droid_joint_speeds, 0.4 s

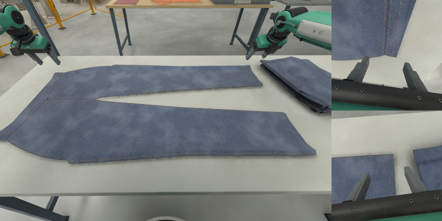R joints 109 42 -118 58 -77 58 7, 835 -441 895, 48 1 -88, 11 -99 5, 72. L joints 112 47 -121 53 110 -69 2, 780 540 895, 32 1 -95, -1 100 0, 71. Torso joints 447. Base. Head 0 46. Camera 136 0 1239, 69 0 -72, 0 -100 0

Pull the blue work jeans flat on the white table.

[-0.08, -0.06, 0.03, -0.17, 0.05, -0.05, 0.13, 0.37, -0.06, -0.02, 0.00, -0.11, 0.06, 0.06, -0.10, 0.35, -0.003, 0.000, 0.000, 0.000, 0.00, 0.00]
